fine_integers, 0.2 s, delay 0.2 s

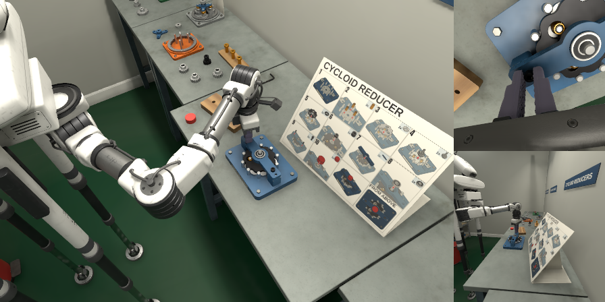R 696 -137 79, 0 1 -100, -24 -97 0, 12. Base. Camera 411 -754 846, 21 60 -77, 90 -42 -9
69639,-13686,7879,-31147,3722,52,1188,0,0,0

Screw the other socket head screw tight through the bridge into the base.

69708,-13759,7886,-26825,16304,-15,0,-5,-25,-1
